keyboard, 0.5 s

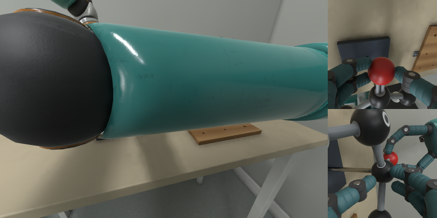R -121 73 295, -26 24 94, -6 -97 23, 18, tips 0 -17 144, 12 18 147, -12 20 148. L -153 72 399, 40 89 -23, 90 -34 27, 28, tips 0 23 145, 12 -21 146, -12 -22 146. Base. Head 2 24. Camera 1031, 0 40 92, 100 0 0

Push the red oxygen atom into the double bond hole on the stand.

R> s1 z2 thumb 0 -3 1 index 0 1 0 middle 0 -1 -1 L> w1 x7 thumb 0 36 18 index 0 -30 12 middle 0 -28 12
